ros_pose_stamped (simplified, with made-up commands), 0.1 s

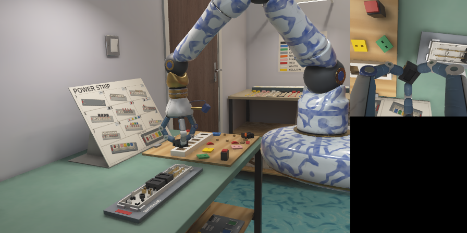R 461 163 77, -2 -2 -100, 42 91 -2, 37, tips 0 -21 131, 25 13 132, -27 14 132. Base. Camera 10 1021 348, 47 -86 -19, -88 -47 -4
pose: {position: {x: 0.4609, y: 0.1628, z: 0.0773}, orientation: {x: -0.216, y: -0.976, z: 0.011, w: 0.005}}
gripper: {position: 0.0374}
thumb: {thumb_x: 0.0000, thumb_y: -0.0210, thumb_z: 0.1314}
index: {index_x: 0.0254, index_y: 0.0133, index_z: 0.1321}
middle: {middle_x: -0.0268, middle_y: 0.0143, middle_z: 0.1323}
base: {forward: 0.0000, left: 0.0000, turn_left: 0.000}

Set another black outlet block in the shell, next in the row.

pose: {position: {x: 0.4457, y: 0.2158, z: 0.0771}, orientation: {x: -0.095, y: -0.995, z: 0.009, w: 0.007}}
gripper: {position: 0.0226}
thumb: {thumb_x: 0.0000, thumb_y: -0.0195, thumb_z: 0.1305}
index: {index_x: 0.0175, index_y: 0.0118, index_z: 0.1289}
middle: {middle_x: -0.0178, middle_y: 0.0124, middle_z: 0.1284}
base: {forward: 0.0002, left: -0.0001, turn_left: 0.000}
